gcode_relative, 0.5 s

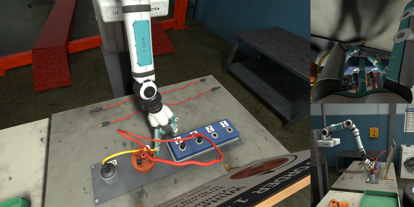R 628 33 53, 26 32 -91, 41 82 41, 31, tips 0 -23 147, 112 -36 130, 13 19 147, -14 19 146, -113 -35 130. Base. Camera 930 -163 637, -61 26 -75, 36 93 2

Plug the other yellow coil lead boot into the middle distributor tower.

G91 G1 X0.3 Y-1.6 Z-27.6 A-0.2 B0.4 C-1.6 S32.9
M100 (thumb) 0.0 -1.6 0.2
M100 (ring) -1.2 1.2 1.6
M100 (little) 0.0 -1.2 -0.4
